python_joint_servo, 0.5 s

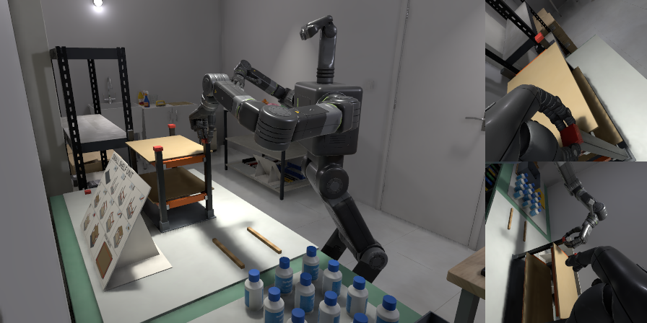R joints 134 103 -103 109 -39 83 101, 303 -374 409, 46 30 -84, -6 95 30, 96, tips 15 -12 123, 23 106 124, 7 106 125, -10 40 66, -21 39 59. L joints 89 40 -72 106 91 -70 3, 443 59 324, 1 1 -100, -45 89 0, 21, tips 15 -28 124, 23 -64 125, 6 -65 125, -10 -41 57, -21 -38 54. Torso joints 387. Base. Camera 463 1211 598, -12 -95 -30, -99 13 0
right.servo_j([2.345, 1.793, -1.795, 1.909, -0.684, 1.452, 1.759])
right.gripper.move(0.096)
right.move_thumb(0.015, -0.012, 0.123)
right.move_index(0.023, 0.106, 0.124)
right.move_middle(0.007, 0.106, 0.125)
right.move_ring(-0.010, 0.040, 0.066)
right.move_little(-0.021, 0.039, 0.059)
left.servo_j([1.555, 0.692, -1.258, 1.848, 1.597, -1.221, 0.058])
left.gripper.move(0.021)
left.move_thumb(0.015, -0.028, 0.124)
left.move_index(0.023, -0.064, 0.125)
left.move_middle(0.006, -0.065, 0.125)
left.move_ring(-0.010, -0.041, 0.057)
left.move_little(-0.021, -0.038, 0.054)
torso.move(0.387)
base.move(0.000, 0.000, 0.000)

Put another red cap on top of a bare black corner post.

right.move_thumb(0.016, -0.012, 0.123)
left.servo_j([1.554, 0.690, -1.259, 1.850, 1.595, -1.220, 0.061])
left.gripper.move(0.029)
left.move_thumb(0.015, -0.024, 0.124)
left.move_index(0.023, -0.068, 0.125)
left.move_middle(0.006, -0.069, 0.125)
left.move_little(-0.020, -0.038, 0.054)
